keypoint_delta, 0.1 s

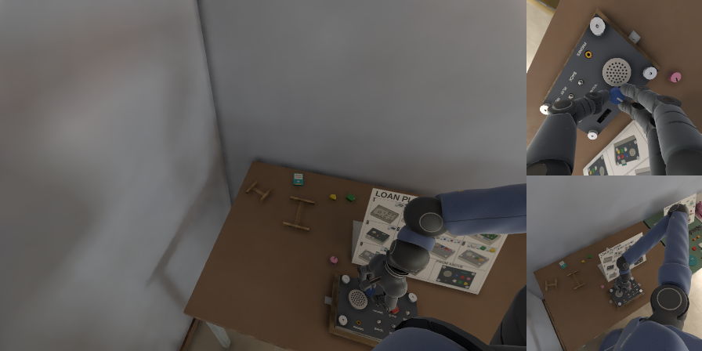R 331 814 263, 0 100 1, -32 -1 95, 14, tips 0 -18 176, 15 19 177, -15 18 178. Base. Camera 923, 0 74 68, 100 1 0

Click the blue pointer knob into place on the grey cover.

R524508478496500512506501486t500517492i500486495m500485494 B500500500
